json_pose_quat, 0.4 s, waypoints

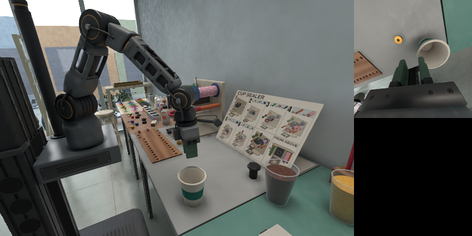R 392 -321 158, 6 -4 -100, -26 -96 2, 26. Base. Camera 151 -766 452, 39 87 -32, 90 -43 -7
{"arm": {"position": [0.392, -0.321, 0.158], "rotation": [0.016, 0.990, -0.133, 0.033], "gripper": 0.026}, "base": [0.000, 0.000, 0.000]}

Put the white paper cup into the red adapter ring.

{"arm": {"position": [0.379, -0.332, 0.148], "rotation": [0.005, 0.990, -0.141, 0.009]}}
